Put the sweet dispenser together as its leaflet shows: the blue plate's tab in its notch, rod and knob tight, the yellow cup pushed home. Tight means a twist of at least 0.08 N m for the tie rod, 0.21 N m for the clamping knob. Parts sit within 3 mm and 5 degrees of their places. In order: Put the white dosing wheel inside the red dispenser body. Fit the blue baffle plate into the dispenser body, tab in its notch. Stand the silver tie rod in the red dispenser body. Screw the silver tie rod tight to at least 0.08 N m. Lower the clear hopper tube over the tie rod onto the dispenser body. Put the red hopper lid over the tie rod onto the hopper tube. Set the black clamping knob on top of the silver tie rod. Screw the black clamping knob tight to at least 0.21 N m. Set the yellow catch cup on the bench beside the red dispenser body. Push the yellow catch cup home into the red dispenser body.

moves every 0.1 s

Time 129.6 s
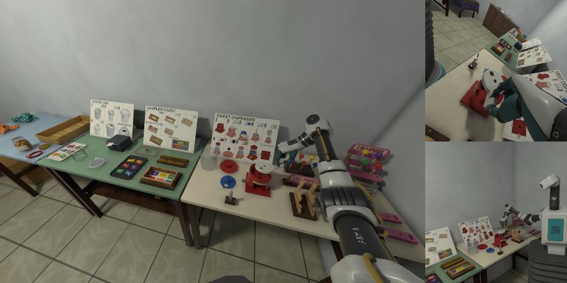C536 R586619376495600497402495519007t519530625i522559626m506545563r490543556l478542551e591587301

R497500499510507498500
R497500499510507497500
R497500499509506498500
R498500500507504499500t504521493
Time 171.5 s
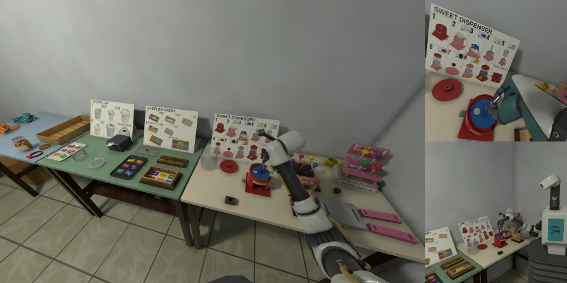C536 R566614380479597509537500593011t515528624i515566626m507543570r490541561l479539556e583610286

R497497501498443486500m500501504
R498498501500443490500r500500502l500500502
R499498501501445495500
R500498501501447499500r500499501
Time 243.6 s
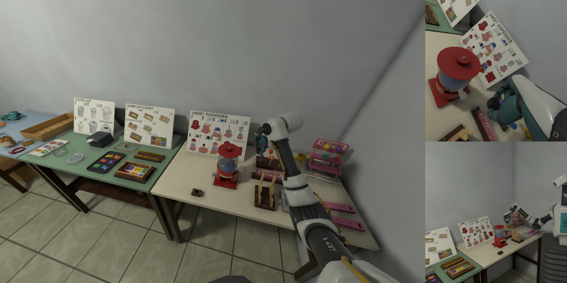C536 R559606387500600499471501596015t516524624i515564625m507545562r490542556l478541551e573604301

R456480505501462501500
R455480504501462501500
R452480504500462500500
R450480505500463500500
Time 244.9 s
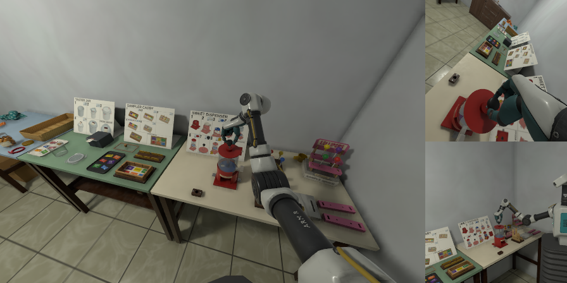C536 R522597392500600499406500534015t516524624i515564625m507545562r490542556l478541551e545588318

hold
hold
R500501498501500500500
R500503498
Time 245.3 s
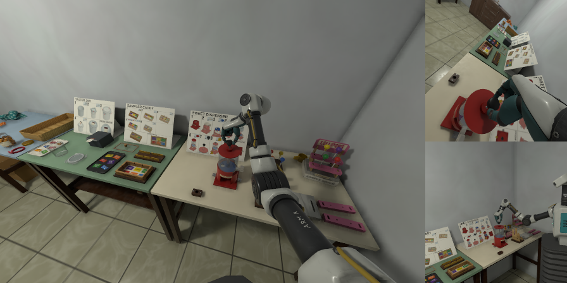C536 R522598392500600500406500534015t516524624i515564625m507545562r490542556l478541551e545588318

R500504498
R499502499
R499501499
R499501499
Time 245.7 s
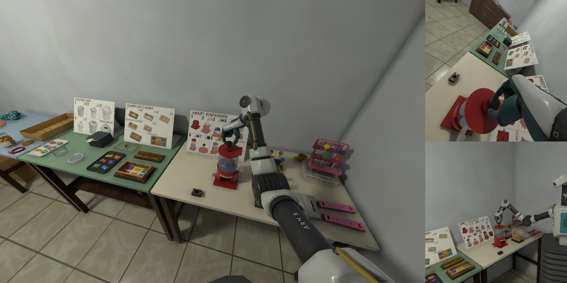C536 R522600392500600500406500534015t516524624i515564625m507545562r490542556l478541551e545589318

R499502498
R499502498
R499498499
R499498499
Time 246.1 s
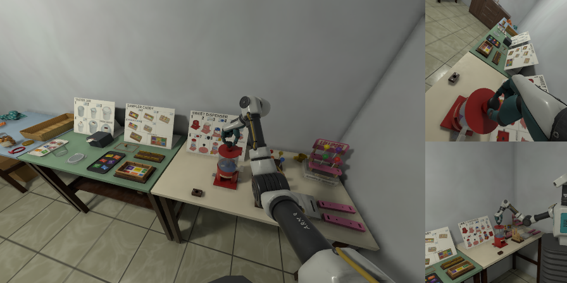C536 R522600392500600500406500534015t515524624i515564625m507545562r490542556l478541551e545590318

hold
hold
hold
hold
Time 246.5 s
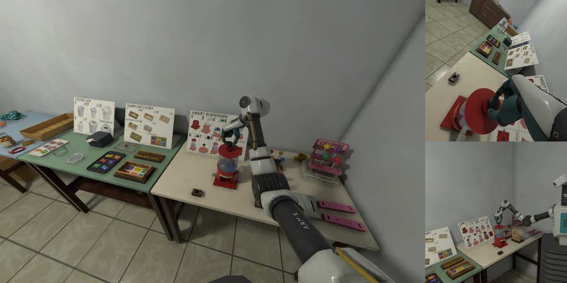C536 R522600392500600500406500534015t515524624i515564625m507545562r490542556l478541551e545589318

hold
R500497498
R500495498
R500495498501500499500
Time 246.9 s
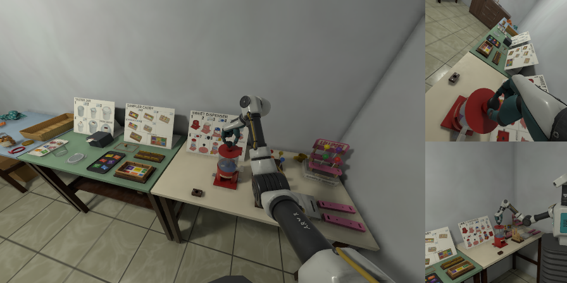C536 R522599392500600500406500534015t516524624i515564625m507545562r490542556l478541551e545589318

R500495498
hold
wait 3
R500500499
R500501499
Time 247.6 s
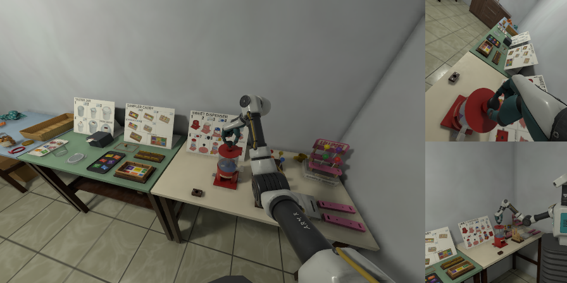C536 R522599392501600501406500534015t516524624i515564625m507545562r490542556l478541551e545589318

R499502499
R499502499
R499502499
R499502498
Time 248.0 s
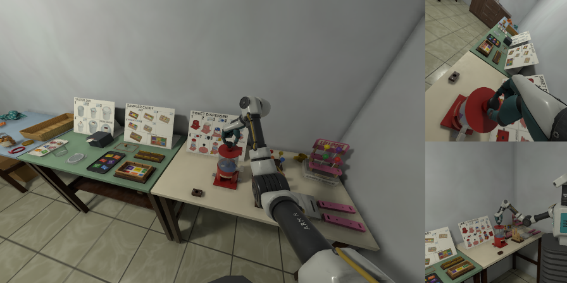C536 R522600392501600501406500534015t516524624i515564625m507545562r490542556l478541551e545590317

R499502498
R499501499
R499502499
R499498499
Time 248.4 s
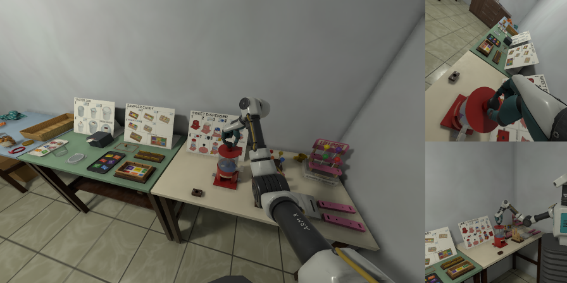C536 R522601392501600501406500534015t516524624i515564625m507545562r490542556l478541551e545590317

hold
hold
hold
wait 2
R500500498499503500500
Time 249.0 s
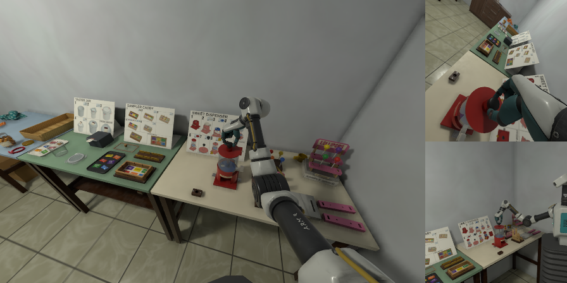C536 R522601392501600501406500534015t516524624i515564625m507545562r490542556l478541551e545590317

R500500498498509501500t501522494r500501499l500501500
R501500499496525502500
R502500499494541504500
R502501499492550507500
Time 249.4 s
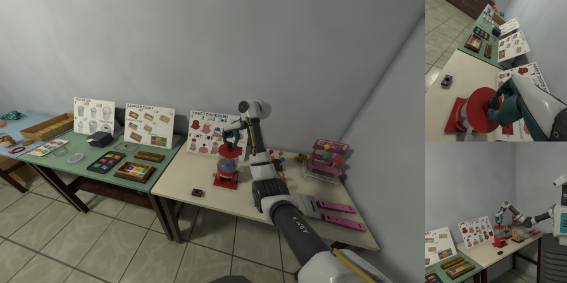C536 R523601392499600497415500553015t514525624i515565625m507545562r490543556l478542551e545595315

R502501499491552510500
R503501498493552513500
R503501497495552515500
R503501496497552515500
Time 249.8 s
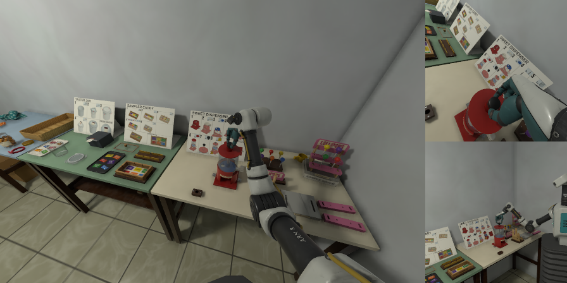C536 R523601392477597495477499597015t514526624i515565625m507545562r490543556l478542551e544604308

R502501495499552514500
R500501494501554512500
R499501493503554510500
R498501493505555509500
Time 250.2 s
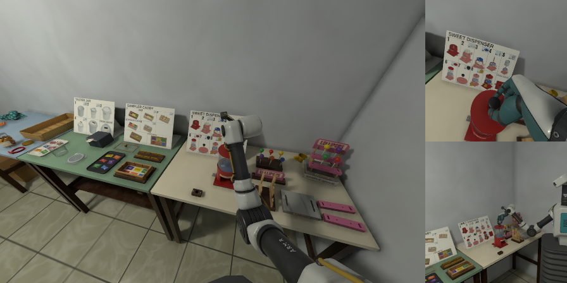C536 R523601392465592519547500588014t514526624i515566625m507545562r490543556l478542551e531611301

R497502493506556507500t504520494
R495501493506558505500
R494501495503557502500
R493500497499553500500
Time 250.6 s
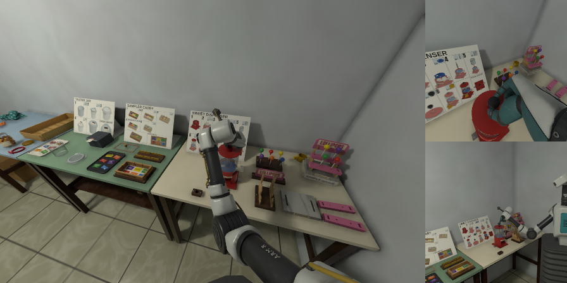C536 R523601391484587547595501532014t515526624i515566625m507545562r490543556l478542551e513608297

R493500499495548499500
R495498499495535499500
R496495498497518500500
R498494498499506501500
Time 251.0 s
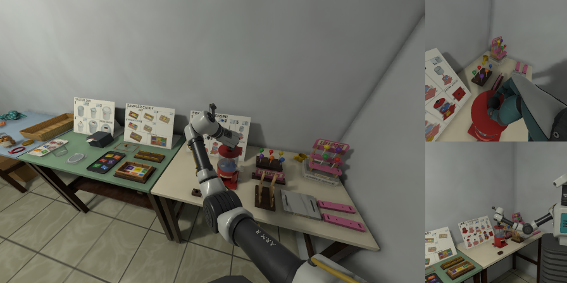C536 R523601391508589544599499484014t515526624i515566625m507545562r490543556l478542551e508596305

R498495498
hold
hold
R499495497503488500500t502514497i503485496
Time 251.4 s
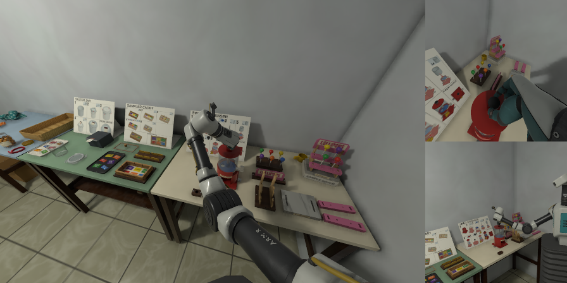C536 R523601391507590544599500484014t515526624i515566625m507545562r490543556l478542551e508595305

R500495497505475500500t501504499i501495499
R502495497505460501500t500499500i500501500
R503496499503450501500t500496500i500503500
R504497501500444499500t499494500i500505499m500500501r500500501
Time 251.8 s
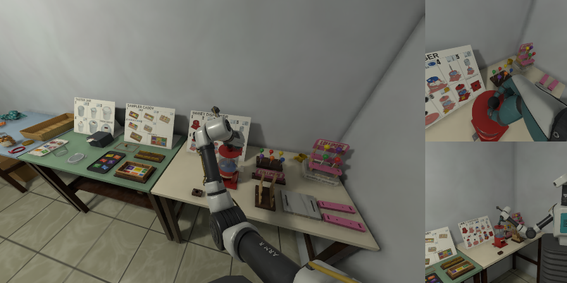C536 R523600391480588544592501539019t515524624i515570626m507545562r490543556l478542551e513607298

R503498503496444496500m500499505r500499502l500500503
R501498504493443491500m500499506r500498506l501498505
R499498504491442486500i500501500m499500506r500499504l501498506
R497497503492442480500i500499500m499500506r500499506l500499503
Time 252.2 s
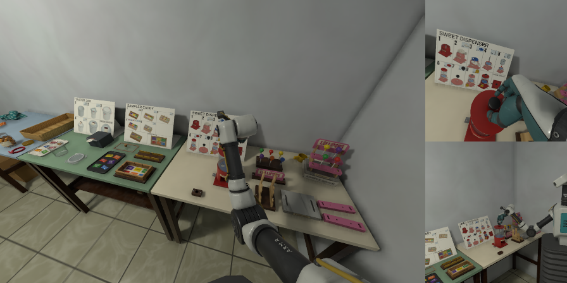C536 R523601392470594513538499592023t515521624i515574625m506544569r490541561l479540556e529609302

R496496501494443476500m500499505r500499505l500500502
R494497499499443473500r500498503l500500502
R494498498504444472500m500500502r500500502
R495499497510444473500r500500501
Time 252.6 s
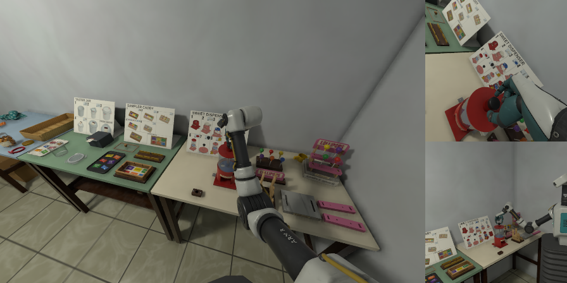C536 R523601392502600502463499593023t515520624i515573625m506543573r490540565l478540559e534603308

R497499495514444476500l501499501
R499500494518444480500
R500501494520443485500
R502501494519442491500
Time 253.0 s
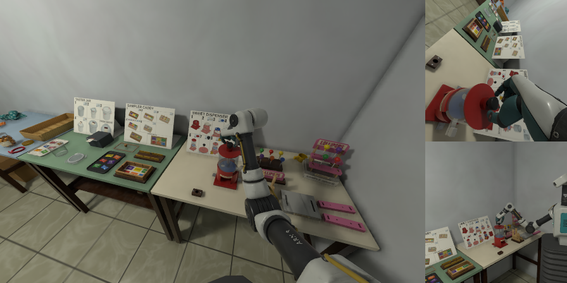C536 R523601391514593534408500540023t515520624i515573625m506544574r490540566l479539559e540605308

R504500495516442496500
R505500497511443499500
R504499499506446501500
R503499500502452501500
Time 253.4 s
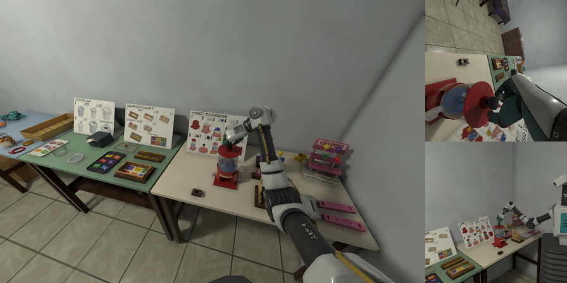C536 R523601391488587547403501474023t515520624i515573625m506544574r490540566l479539559e554599311

R501498500500470501500
R500498499500487501500
hold
hold
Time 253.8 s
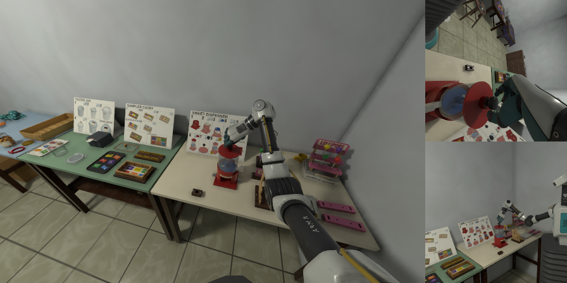C536 R523601391474587542414499449023t515520624i515573625m506544574r490540566l479539559e555592315

R500498498
hold
Rt500504500i500496500
R498498499500502500500
R498498498500505500500t500504500i500496500
